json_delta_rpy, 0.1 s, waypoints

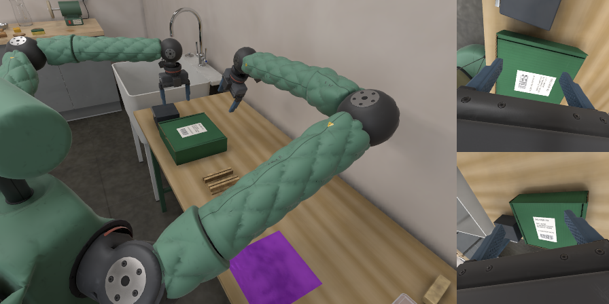R 816 -69 211, 18 43 -89, -53 -72 -45, 100. L 771 148 176, 0 -1 -100, 79 -61 1, 95. Base. Camera -87 -479 702, 73 32 -61, 42 -91 3

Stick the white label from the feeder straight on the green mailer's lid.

{"right": {"position": {"x": -0.2, "y": 0.6, "z": 0.3}, "rotation": {"roll": 0.0, "pitch": -0.1, "yaw": -0.3}}, "left": {"position": {"x": 19.1, "y": 46.3, "z": 22.6}, "rotation": {"roll": 0.3, "pitch": -0.1, "yaw": 0.0}, "grip": 0.94}, "base": {"forward": -0.1, "left": 0.0, "turn_left": 0.0}}
